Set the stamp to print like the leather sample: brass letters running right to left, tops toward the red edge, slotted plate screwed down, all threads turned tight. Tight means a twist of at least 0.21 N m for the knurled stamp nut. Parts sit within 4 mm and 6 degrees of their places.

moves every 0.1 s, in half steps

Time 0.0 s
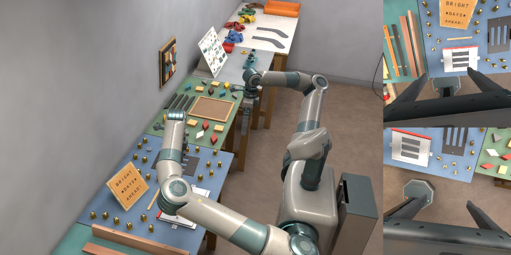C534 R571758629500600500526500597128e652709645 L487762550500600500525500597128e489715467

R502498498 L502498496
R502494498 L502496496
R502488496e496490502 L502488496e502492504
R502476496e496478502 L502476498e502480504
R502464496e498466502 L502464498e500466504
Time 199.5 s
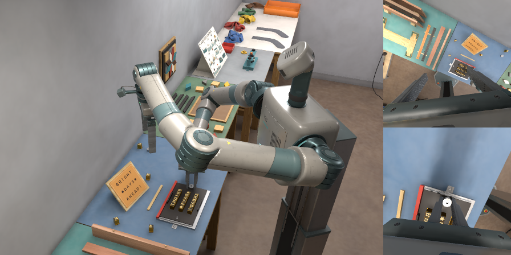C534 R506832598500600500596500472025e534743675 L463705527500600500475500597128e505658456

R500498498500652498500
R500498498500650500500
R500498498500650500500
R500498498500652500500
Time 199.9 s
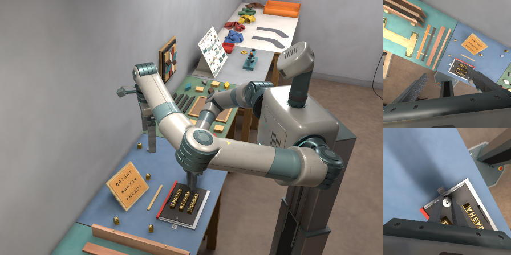C534 R506832598500600500539500408025e540749674 L463705527500600500475500597128e505658456

R500498498500652500500
R500498498500652500500
R500498498500650500500
R500498498500650500500
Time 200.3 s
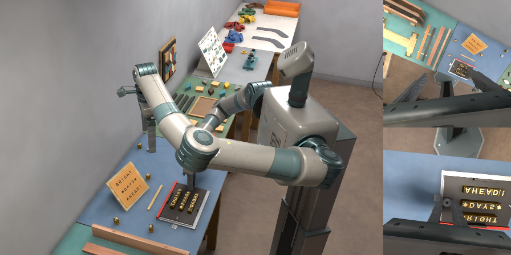C534 R506832598500600500452500412025e548758671 L463705527500600500475500597128e505658456

R500498498500646500500
R500498498500624500500
R500498498500594500500e534540466
R500498498500556500500
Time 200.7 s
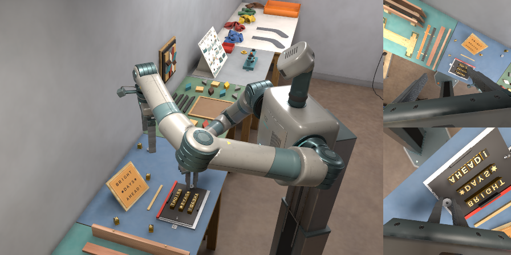C534 R506832598500600500407500463025e558767665 L463704527500600500475500597128e505658456

hold
hold
hold
hold
R500498498500500500516
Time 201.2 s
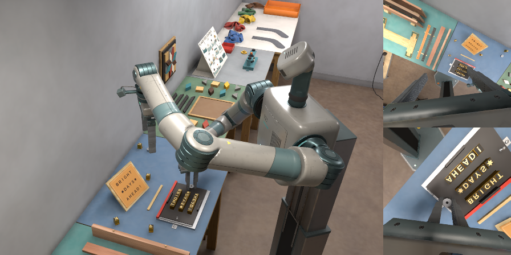C534 R506832598500600500405500470025e559768664 L463705527500600500475500597128e505658456

hold
hold
hold
R504498498500482500500
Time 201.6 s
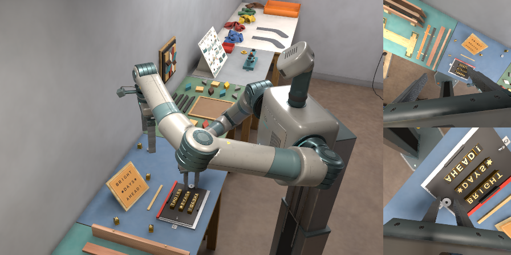C534 R506832598500600500405500470041e559768664 L463705527500600500475500597128e505658456

R504496498500452500500
R502496498500416500500
R502498498500384500500
R502498498500362500500
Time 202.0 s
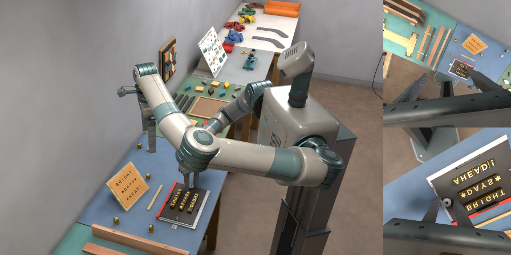C534 R506832597500600500424500435041e553763668 L463705527500600500475500597128e505658456

R502498498500352500500
R502498498500350500500
R504498500500350500500
R504498500498350500500
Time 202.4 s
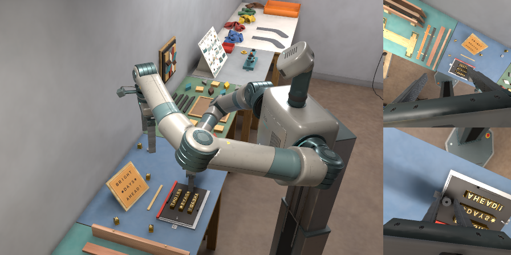C534 R506832597500600501502501400041e543754672 L463705527500600500475500597128e505658456

R504496498498350500500
R502496498498350500500
R502498498500350500500
R502498498500350500500
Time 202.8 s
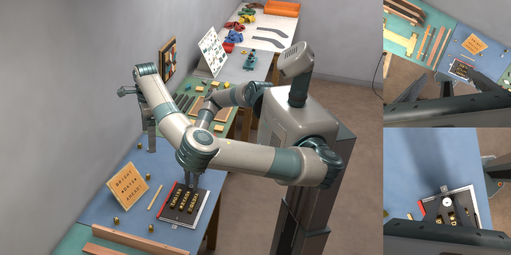C534 R506832597500600500579500439041e536746674 L463705527500600500475500597128e505658456

R502498500500348500500
R502498498500348500500
R502498498500348500500
R504498498500350500500
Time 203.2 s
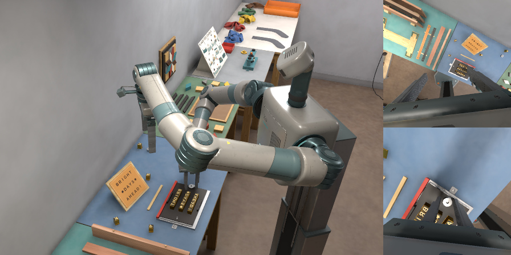C534 R506832597500600500597500524041e531741675 L463705527500600500475500597128e505658456

R504498500500350500500
R502498498500350500500
R502496500500350500500
R502496498500350500500
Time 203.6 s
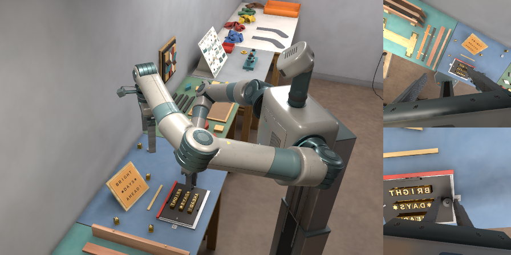C534 R506832597500600500543500590041e526737675 L463705527500600500475500597128e505658456

R502498500500348500500
R502498498500348500500
R502498498500348500500
R502498498502364500500e472478496
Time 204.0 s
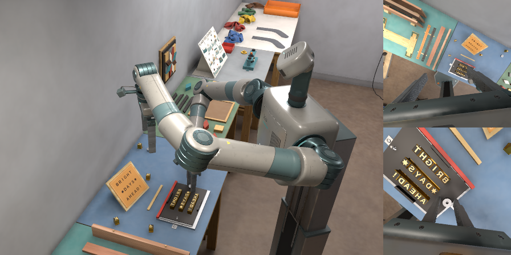C534 R506832597500600500456500590041e523733675 L463705527500600500475500597128e505658456

R504498498500390500500
R502498500500426500460
hold
hold
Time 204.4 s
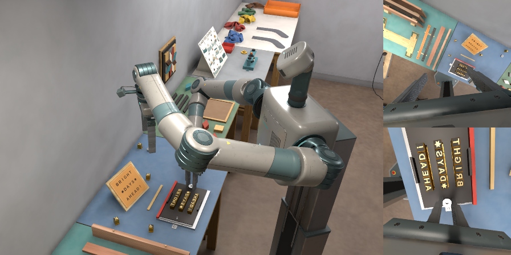C534 R506832597501600500417501556026e520731674 L463705527500600500475500597128e505658456

hold
R502498500502516500500
R502498500502546500500
R502498498502584500500
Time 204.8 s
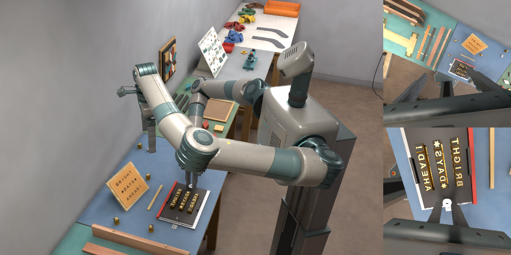C534 R506832597501600500422500562026e520731674 L463705527500600500475500597128e505658456

R502498498500616500500
R502498498500636500500
R502498498500646500500
R502498498502648500500
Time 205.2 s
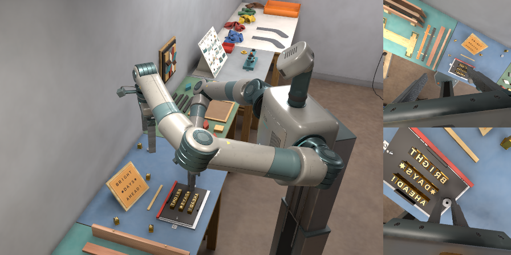C534 R506832598500600500484500599025e524734675 L463705527500600500475500597128e505658456

R502498498502650500500
R502498496502650500500
R502498496500650500500
R502498496500650500500
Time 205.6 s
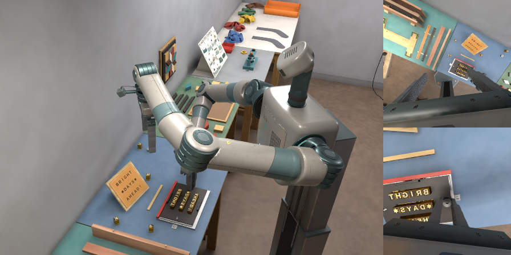C534 R506832598500600500567500575025e528738675 L463705527500600500475500597128e505658456

R502498496500650500500e520522497
R502498496500650500500
R502498496500650500500
R500498496500650500500
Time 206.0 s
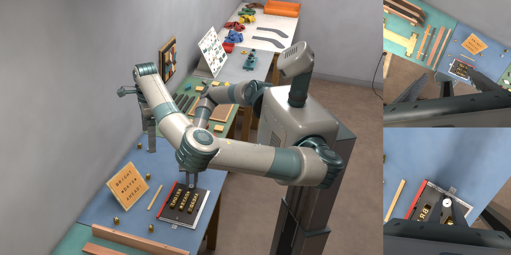C534 R506832598500600500600500496025e532742675 L463705527500600500475500597128e505658456

R500498496500648500500
R500498496500648500500
R500498496500650500500
R500498498500654500500
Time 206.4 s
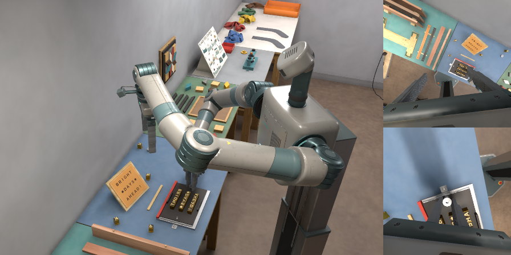C534 R506832597500600500561500421028e538748674 L463705527500600500474500597128e505658456

R502498498500654500500
R504500498500652500500
R504500498500650500500
R504500496500638500500
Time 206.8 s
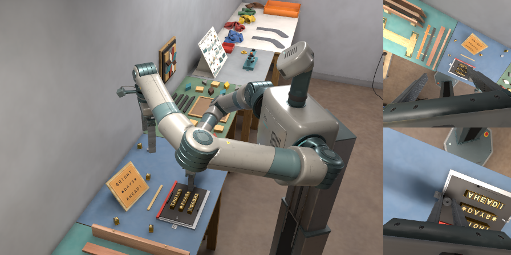C534 R506832598500600500477500403028e546756672 L463705527500600500475500597128e505658456

R504500496500612500500e537540478
R504500496500576500500
R502500496500540500500
hold
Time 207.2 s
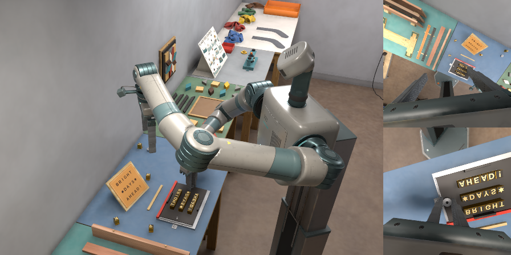C534 R506832598500600500432500427027e552761669 L463705527500600500475500597128e505658456

hold
hold
R502500496500532500500
R500500496500564500500
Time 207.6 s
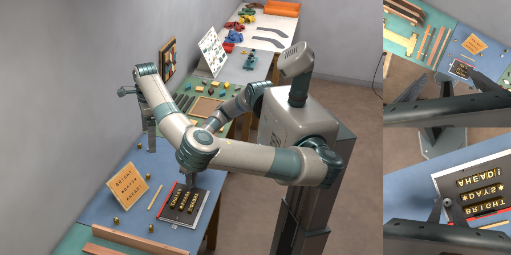C534 R506832598500600500428501431027e552762668 L463705527500600500475500597128e505658456

R502498496500586500500
R502498496500590502500
R500498496500584502500
R500498498500572502500
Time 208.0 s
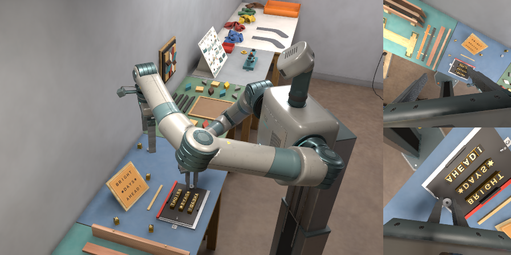C534 R506832598500600500403500474026e559768663 L463705527500600500475500597128e505658456

R500500498500548500500
hold
hold
hold
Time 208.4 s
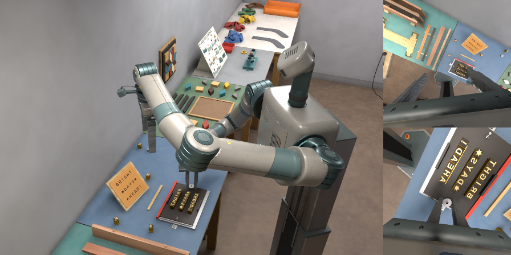C534 R506832598500600500400500495027e562771661 L463705527500600500475500597128e505658456

hold
R500500498500502500514
hold
hold
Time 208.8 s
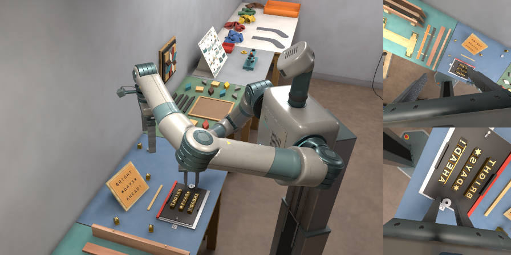C534 R506832598501600500400501496041e562772660 L463705527500600500475500597128e505658456

hold
R504486498
R504466498
R502452500500498502500e475482514
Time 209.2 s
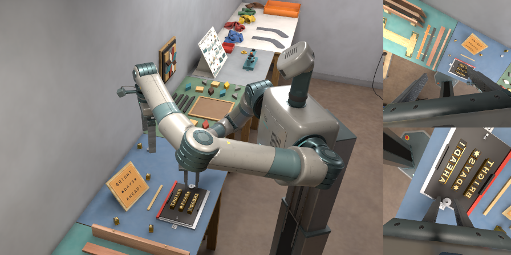C534 R506829597501600500400501496041e562771661 L463705527500600500475500597128e505658456

R498450506502494502500e460466530
R487460519500484500500e453450543
R473472540500468500500e455436553
R456482563500448498500
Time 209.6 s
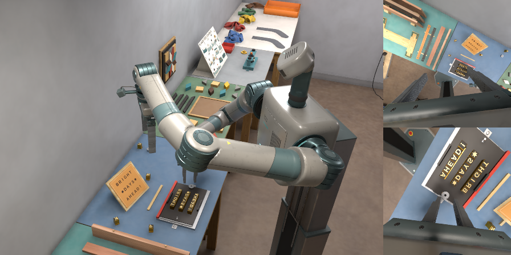C534 R503823602500600500401500484041e556764667 L463705527500600500475500597128e505658456

R438488588500430500500
R425490605500416500500e466402566
R416492619500404500500e468396562
R412494625500398500500e468400554
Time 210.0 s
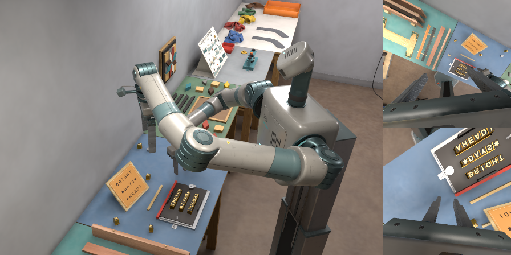C534 R490822620501600500421501438041e549748678 L463705527500600500475500597128e505658456

R410496626500398502500
R412500625498398502500
R414502625500400502500
R414502623500402502500
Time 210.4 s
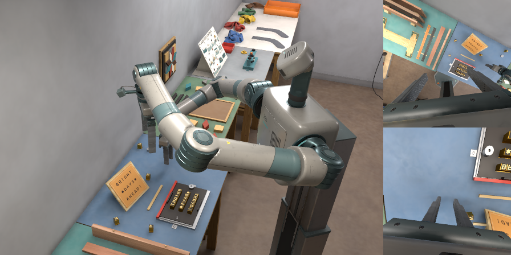C534 R474822641501600500470500405041e544733685 L463705527500600500475500597128e505658455

R418504619500404502500
R418506615500406502500
R421510613502406502500
R421514613502406502500e449504477
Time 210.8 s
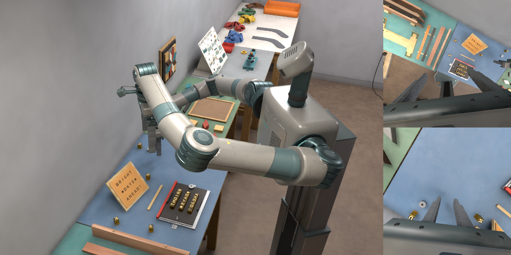C534 R459824661501600499525499403041e538730684 L463705527500600500475500597128e505658455

R423514609502408502500e440498474
R434512598502420502500e440500472
R447508577502436502500
R467506550502456502500
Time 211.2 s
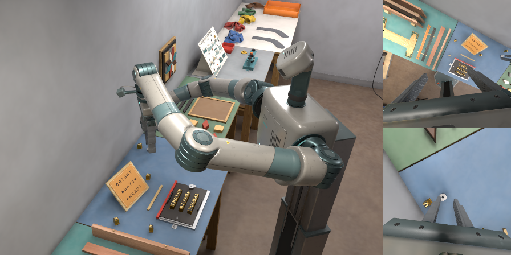C534 R448827677501600500564499423041e529729680 L463705527500600500475500597128e505658455

R482502525502474502500
R495500510
hold
R502498498
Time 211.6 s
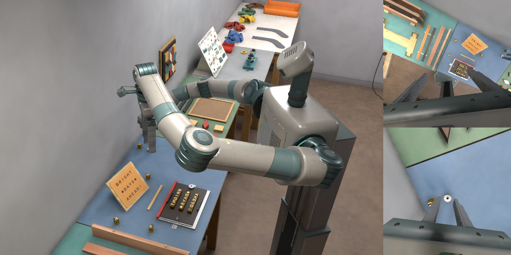C534 R446827680500600500570500429041e527730679 L463705527500600500475500597128e505658455

R502498498500500500500
hold
hold
R504498498
R504508496
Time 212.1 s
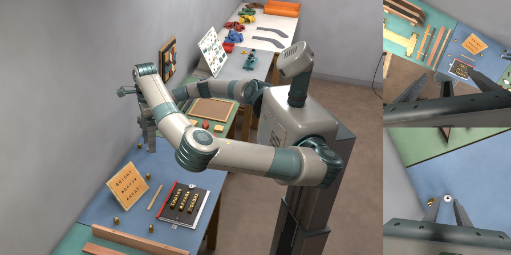C534 R446827680500600500570500429041e527731678 L463705527500600500475500597128e505658455

R506520496
R506534496
R504540496
R502538498
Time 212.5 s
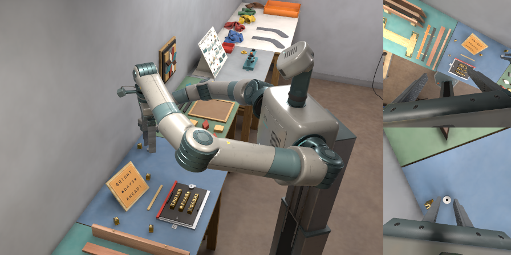C534 R446831679500600500570500429041e526733677 L463705527500600500475500597128e505658455

R502532498
R504518498
R504508498500500500460
hold
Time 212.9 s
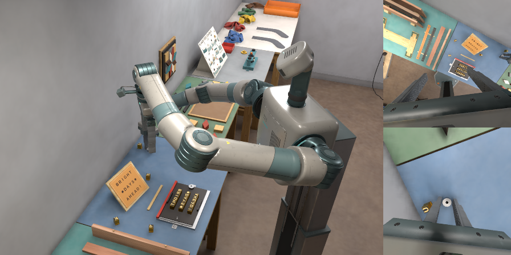C534 R446837679500600500570500429026e525736675 L463705527500600500475500597128e505658455

R502498498
hold
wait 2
R502494498
R502476498
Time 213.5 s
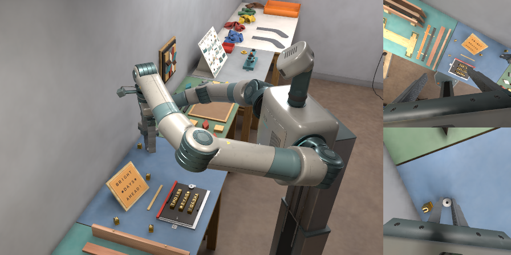C534 R446837679500600500570499429025e525736675 L463705527500600500475500597128e505658455

R502452498
R504432494500496500500
R509426487500490500500
R514438465500478500500
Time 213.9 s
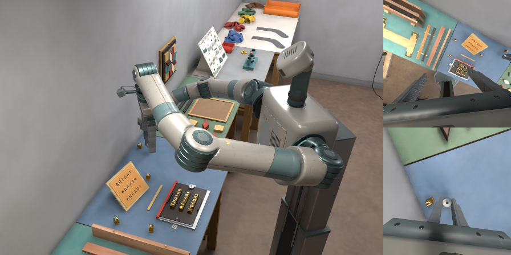C534 R447827678500600500572500431025e527731679 L463705527500600500475500597128e505658455

R520452439500462500500
R530468406500440500500
R536480378500422500500
R543486358498408500500
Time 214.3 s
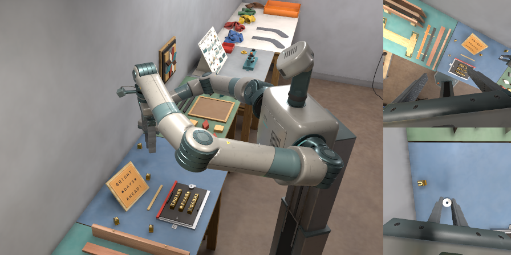C534 R451822662500600501592501461025e530726682 L463705527500600500475500597128e505658455

R548492347498402498500
R548492343498400498500
R548496341498398498500
R548496341498398500500
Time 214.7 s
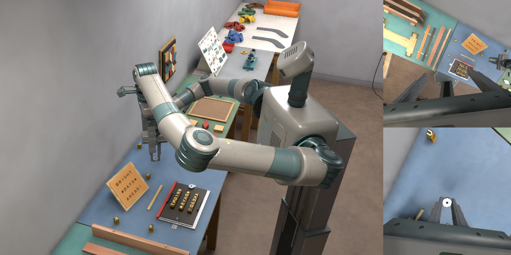C534 R458821639500600500599500512025e528728680 L463705527500600500475500597128e505658455

R548496343498398500500
R548498341500400500500
R548500343500400500500
R548502343500398500500
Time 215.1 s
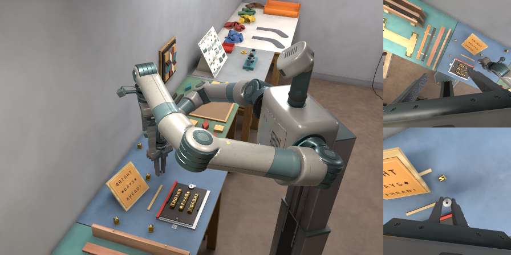C534 R467821609500600500570500572025e523736673 L463705527500600500475500597128e505658455

R548502343500398500500
R548502341500398498500
R548504341498400498500
R546506343498400500500e442558398
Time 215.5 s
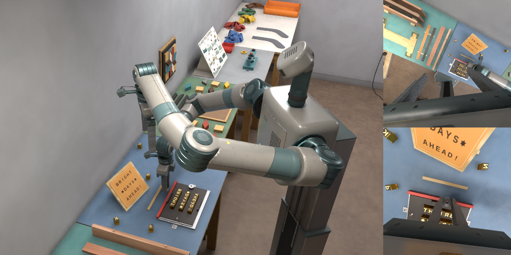C534 R475822585500600501523499597025e513745660 L463705527500600500475500597128e505658456

R546508345498400500500
R546508347498402500500
R545508355500406500500
R538506376500420500500
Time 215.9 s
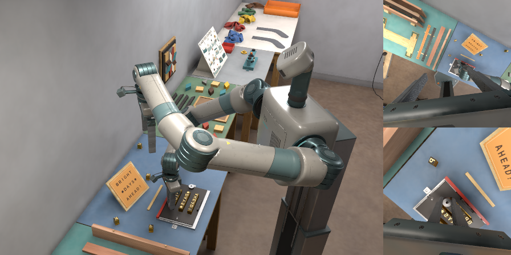C534 R483824557501600500460500591025e504754641 L463705527500600500475500597128e505658456

R532506404500436500500
R520502437498458500500
R514502465498476500500
R507498484
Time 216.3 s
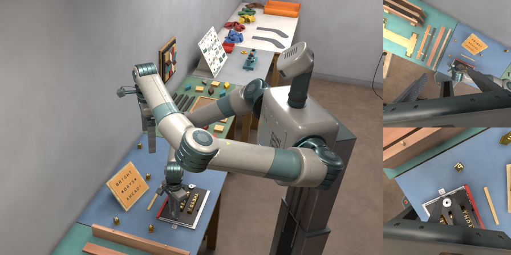C534 R486825546501600500438500579025e499756630 L463705527500600500475500597128e505658456

hold
hold
R502498498
hold
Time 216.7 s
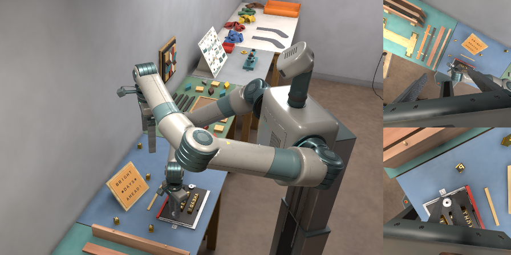C534 R487825546501600500438501578025e499756630 L463705527500600500475500597128e505658456

hold
R510500505
R517504509
R519508511
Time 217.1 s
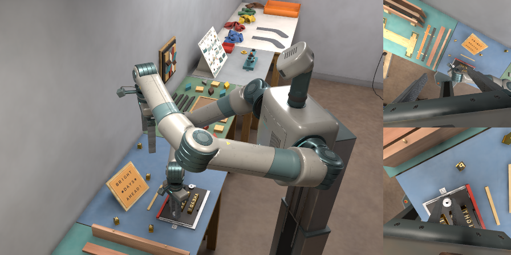C534 R488826547501600500438501578025e499756630 L463705527500600500475500597128e505658456

R517510509
R510512505
R506512502
R504514500
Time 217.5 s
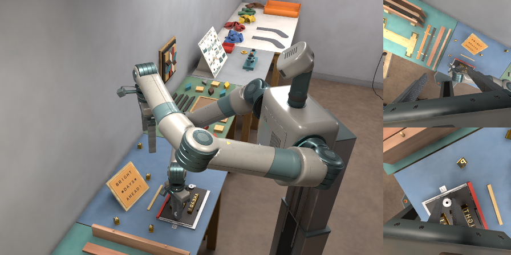C534 R489828548501600500438501578025e501757632 L463705527500600500475500597128e505658456

R502512500
R502512498
R502508498500504502500
R502506498502530502500e514520493
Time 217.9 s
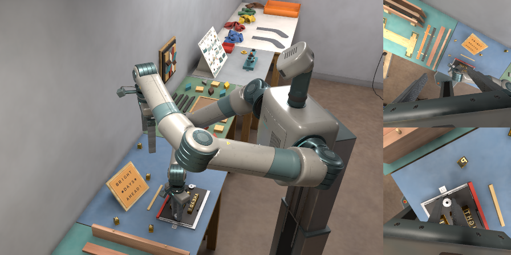C534 R489830548500600500439500579026e501757632 L463705527500600500475500597128e505658456

R502500498500564500500
R502500498500602500500
R502500498500628500500e545550487
R502500498500644500500
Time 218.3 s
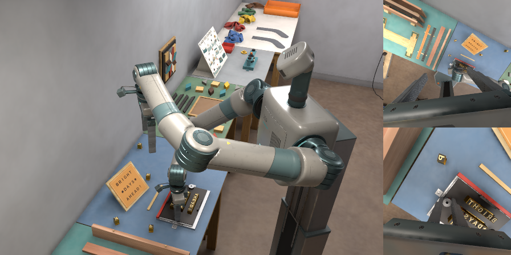C534 R489830548500600500493500600025e507763631 L463705527500600500475500597128e505658456

R502500498500650500500
R502500498500652500500e562560474
R502500496500654500500
R502500496500654500500
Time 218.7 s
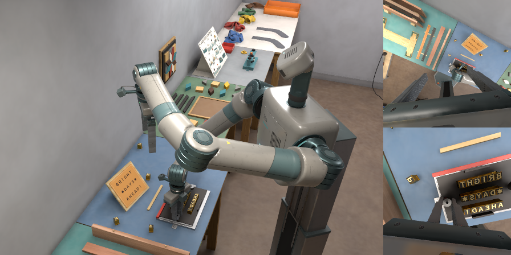C534 R489830548500600500573500568025e517773627 L463705527500600500475500597128e505658456

R502500496500652500500e571560454
R502500496500652500500
R500500496500652500500e578560439
R500500496500654500500
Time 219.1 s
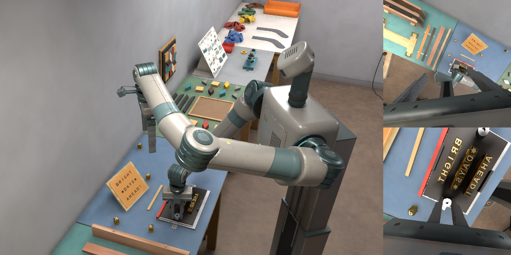C534 R489830548500600500599500486025e529783620 L463705527500600500475500597128e505658456

R500500496500652500500e579554423
R500500496500650500500
R500500496500648500500e558534436
R500500496500646500500e532518462
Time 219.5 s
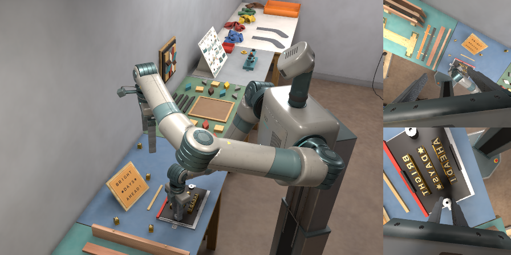C534 R490831548500600501552500415025e542791608 L463705527500600500475500597128e505658456

R500500498500646500500e511506485
R500500498500646500500e502502494
R500500498500646502500e498500498
R500500498500646502500e498500498
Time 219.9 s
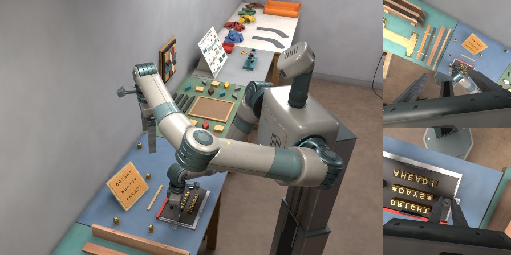C534 R490831548501600500480500402025e544792606 L463705527500600500475500597128e505658456

R500500498500644500500e498500498
R500500498500644500500e498500498
R500500498500646500500e496498498
R500500498500632500500e496498500
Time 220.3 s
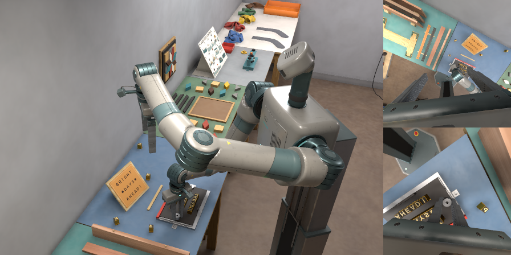C534 R490831548501600500409500459025e544792606 L463705527500600500475500597128e505658456

R500500498500608500500e496498500
R500500500500574500500e496500498
R500500500500540500500
hold
